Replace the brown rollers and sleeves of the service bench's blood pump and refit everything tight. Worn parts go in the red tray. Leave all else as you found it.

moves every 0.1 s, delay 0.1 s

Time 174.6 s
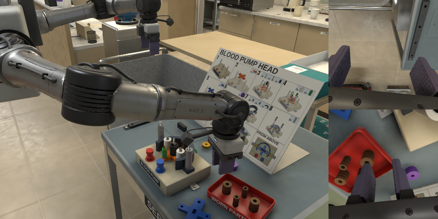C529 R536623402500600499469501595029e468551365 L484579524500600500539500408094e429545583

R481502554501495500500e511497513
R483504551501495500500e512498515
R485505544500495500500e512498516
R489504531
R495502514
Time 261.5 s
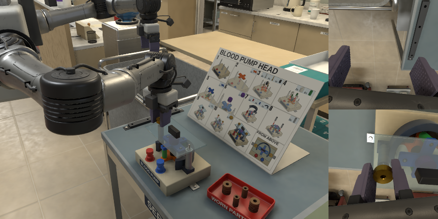C529 R497608429500600500553500415027e460551357 L484579524500600500539500408094e429544584

R500500500500557500500
R500500500500558500500
R500500500500558500500e500498500
R500500500500557500500
R500500500500557500500
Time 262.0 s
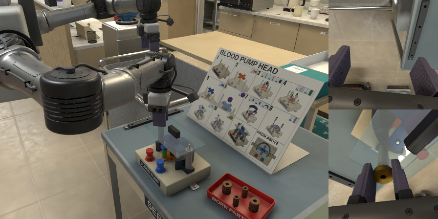C529 R497608429500600500462500407027e460551357 L484579524500600500539500408094e429544583

R500500500500557500500
R500500500500557500500e499498499
R500500500500557500500
R500500500500557500500
R500500500500558500500
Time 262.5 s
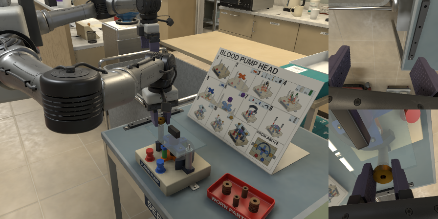C529 R497608429500600500401500485027e460551357 L484579524500600500539500408094e429545583

R500500500500558500500e500498500
R500500500500557500500
R500500500500557500500
R500500500500557500500
R500500500500557500500
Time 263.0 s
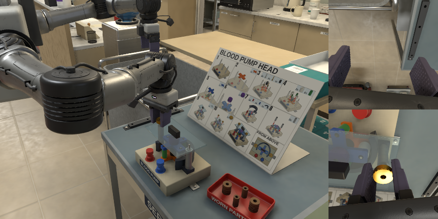C529 R497608429500600500446500584027e460552357 L484579524500600500539500408094e429544583

R500500500500558500500e500499500
R500500500500557500500
R500500500500557500500
R500500500500557500500e499498499
R500500500500557500500
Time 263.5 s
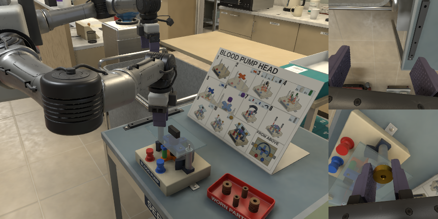C529 R497608429500600500537500593027e460551357 L484579524500600500539500408094e429544584

R500499500500557500500
R500499500500558500500
R500499500500558500500e500499500
R500499500500557500500
R500499500500553500500
